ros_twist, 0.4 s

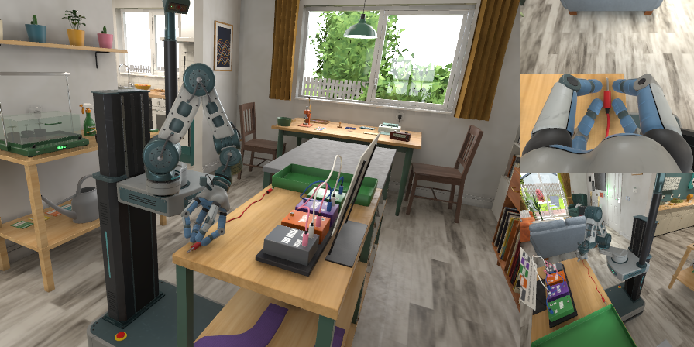R 370 -239 36, 1 -71 -70, -72 48 -50, 32, tips 0 -25 157, 26 0 157, 0 25 157, -26 0 157. Base. Camera 899 -949 517, -41 86 -31, 89 45 6

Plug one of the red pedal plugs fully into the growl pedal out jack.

twist: {linear: {x: 0.001, y: 0.002, z: -0.031}, angular: {x: 0.00, y: 0.00, z: 0.00}}
gripper: {position: 0.032}
thumb: {thumb_x: 0.000, thumb_y: 0.000, thumb_z: 0.000}
index: {index_x: 0.000, index_y: 0.000, index_z: 0.000}
middle: {middle_x: 0.000, middle_y: 0.000, middle_z: 0.000}
ring: {ring_x: 0.000, ring_y: 0.000, ring_z: 0.000}
cmd_vel: {linear: {x: 0.000, y: 0.000}, angular: {z: 0.000}}
